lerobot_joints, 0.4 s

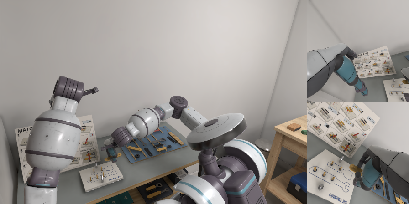R joints 142 10 -93 107 66 -100 107, 683 166 95, 6 -4 -100, 97 -24 6, 9, tips 25 37 134, 27 77 136, 9 56 79. L joints 144 68 -54 106 82 -97 38, 659 397 449, 24 -8 -97, -97 -4 -24, 119, tips 22 14 152, 30 -130 154, 6 -130 154. Torso joints 269. Base. Camera -163 690 884, 64 -65 -40, -70 -71 3
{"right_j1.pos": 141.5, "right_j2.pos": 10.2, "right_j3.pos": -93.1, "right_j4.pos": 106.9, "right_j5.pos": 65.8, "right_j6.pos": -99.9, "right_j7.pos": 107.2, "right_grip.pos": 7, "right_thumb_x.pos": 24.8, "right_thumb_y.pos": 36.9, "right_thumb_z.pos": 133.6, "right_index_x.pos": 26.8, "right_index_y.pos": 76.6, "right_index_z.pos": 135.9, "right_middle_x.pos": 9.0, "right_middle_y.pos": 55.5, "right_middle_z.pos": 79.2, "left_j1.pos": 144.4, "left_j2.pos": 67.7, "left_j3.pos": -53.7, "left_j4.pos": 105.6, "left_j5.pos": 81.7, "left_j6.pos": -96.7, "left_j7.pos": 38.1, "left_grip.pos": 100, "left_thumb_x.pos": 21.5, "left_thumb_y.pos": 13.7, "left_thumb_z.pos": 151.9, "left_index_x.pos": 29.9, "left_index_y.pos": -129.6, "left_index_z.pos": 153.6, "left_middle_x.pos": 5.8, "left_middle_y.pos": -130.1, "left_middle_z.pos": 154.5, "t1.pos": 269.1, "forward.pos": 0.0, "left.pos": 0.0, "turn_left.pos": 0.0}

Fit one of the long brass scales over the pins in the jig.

{"right_j1.pos": 140.3, "right_j2.pos": -1.7, "right_j3.pos": -93.2, "right_j4.pos": 97.0, "right_j5.pos": 65.3, "right_j6.pos": -101.5, "right_j7.pos": 110.0, "right_grip.pos": 0, "right_thumb_x.pos": 25.6, "right_thumb_y.pos": 50.4, "right_thumb_z.pos": 127.5, "right_index_x.pos": 29.2, "right_index_y.pos": 62.7, "right_index_z.pos": 128.0, "right_middle_x.pos": 9.0, "right_middle_y.pos": 55.6, "right_middle_z.pos": 79.1, "left_j1.pos": 144.1, "left_j2.pos": 67.9, "left_j3.pos": -53.8, "left_j4.pos": 105.9, "left_j5.pos": 81.7, "left_j6.pos": -96.3, "left_j7.pos": 38.2, "left_grip.pos": 100, "left_thumb_x.pos": 21.5, "left_thumb_y.pos": 13.7, "left_thumb_z.pos": 151.9, "left_index_x.pos": 29.9, "left_index_y.pos": -129.6, "left_index_z.pos": 153.6, "left_middle_x.pos": 5.8, "left_middle_y.pos": -130.1, "left_middle_z.pos": 154.5, "t1.pos": 272.3, "forward.pos": -0.1, "left.pos": -0.1, "turn_left.pos": 0.0}
